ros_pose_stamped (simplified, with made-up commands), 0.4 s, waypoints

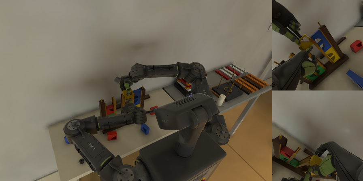R 518 -20 1033, -1 -1 -100, 100 -1 -1, 38, tips 15 20 124, 23 73 125, 6 73 125, -10 40 64, -22 40 58. L 431 -12 914, 25 -4 -97, -96 14 -25, 0, tips 27 -83 87, 29 -147 92, 5 -40 64, -10 -37 59, -21 -38 54. Base. Camera -190 346 1736, 64 -40 -66, -49 -87 5
right_pose: {position: {x: 0.5183, y: -0.0204, z: 1.0335}, orientation: {x: -0.712, y: -0.702, z: 0.007, w: 0.002}}
right_gripper: {position: 0.0381}
right_thumb: {thumb_x: 0.0146, thumb_y: 0.0202, thumb_z: 0.1242}
right_index: {index_x: 0.0234, index_y: 0.0734, index_z: 0.1253}
right_middle: {middle_x: 0.0063, middle_y: 0.0732, middle_z: 0.1252}
right_ring: {ring_x: -0.0101, ring_y: 0.0402, ring_z: 0.0636}
right_little: {little_x: -0.0220, little_y: 0.0397, little_z: 0.0581}
left_pose: {position: {x: 0.4309, y: -0.0118, z: 0.9145}, orientation: {x: -0.650, y: 0.749, z: -0.097, w: 0.083}}
left_gripper: {position: 0.0000}
left_thumb: {thumb_x: 0.0269, thumb_y: -0.0835, thumb_z: 0.0866}
left_index: {index_x: 0.0287, index_y: -0.1474, index_z: 0.0919}
left_middle: {middle_x: 0.0055, middle_y: -0.0402, middle_z: 0.0638}
left_ring: {ring_x: -0.0100, ring_y: -0.0373, ring_z: 0.0585}
left_little: {little_x: -0.0214, little_y: -0.0381, little_z: 0.0540}
base: {forward: 0.0000, left: 0.0000, turn_left: 0.000}

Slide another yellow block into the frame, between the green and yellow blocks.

right_pose: {position: {x: 0.4856, y: -0.0665, z: 1.0489}, orientation: {x: -0.765, y: -0.644, z: 0.005, w: 0.000}}
right_gripper: {position: 0.0380}
right_thumb: {thumb_x: 0.0147, thumb_y: 0.0198, thumb_z: 0.1242}
right_index: {index_x: 0.0234, index_y: 0.0733, index_z: 0.1253}
right_middle: {middle_x: 0.0064, middle_y: 0.0739, middle_z: 0.1252}
right_ring: {ring_x: -0.0101, ring_y: 0.0402, ring_z: 0.0659}
right_little: {little_x: -0.0216, little_y: 0.0396, little_z: 0.0586}
left_pose: {position: {x: 0.4299, y: -0.0111, z: 0.8546}, orientation: {x: -0.650, y: 0.749, z: -0.096, w: 0.084}}
left_thumb: {thumb_x: 0.0269, thumb_y: -0.0833, thumb_z: 0.0874}
left_index: {index_x: 0.0257, index_y: -0.1504, index_z: 0.0869}
left_middle: {middle_x: 0.0055, middle_y: -0.0402, middle_z: 0.0637}
left_ring: {ring_x: -0.0101, ring_y: -0.0373, ring_z: 0.0583}
left_little: {little_x: -0.0206, little_y: -0.0377, little_z: 0.0549}
